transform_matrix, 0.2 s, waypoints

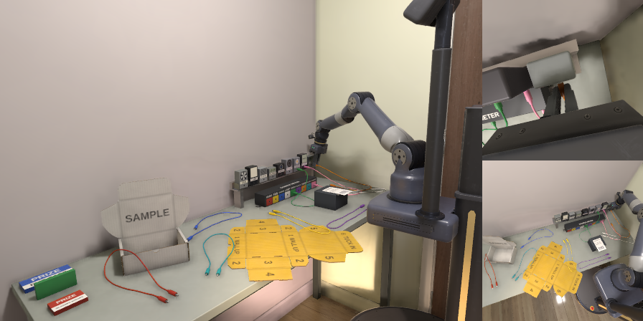R 667 -273 116, 23 0 -97, -1 -100 0, 10. Base. Camera -391 1384 549, 69 -69 -20, -71 -70 -4
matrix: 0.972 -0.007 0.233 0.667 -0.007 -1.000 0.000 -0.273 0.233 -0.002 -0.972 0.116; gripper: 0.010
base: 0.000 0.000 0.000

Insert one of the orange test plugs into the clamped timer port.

matrix: 0.973 -0.007 0.230 0.681 -0.007 -1.000 -0.001 -0.273 0.230 -0.001 -0.973 0.116; gripper: 0.000
